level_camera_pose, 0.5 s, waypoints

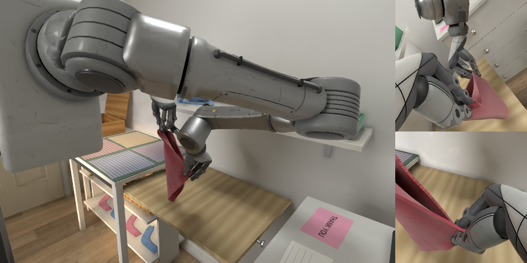R -25 380 743, -40 89 22, 68 13 72, 0, tips 17 43 135, 26 54 136, 8 54 136, -11 51 132. L -126 242 852, 4 100 4, -75 0 67, 0, tips 16 -35 134, 25 -51 135, 9 -53 136, -12 -52 132. Base. Camera 1299, 1 29 96, 100 -2 0
R494595436460589522568513572000t500500500i500500500m500500500r500500500 L468561463504600504425500567000t500500500i500500500m500500500r500500500 B500500500

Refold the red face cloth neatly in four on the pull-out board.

R506574427490599505566503575000t505541477i493476487m497486492r500501500 L471575461504600504425500567000t505459480i493521489m496514492r500499500
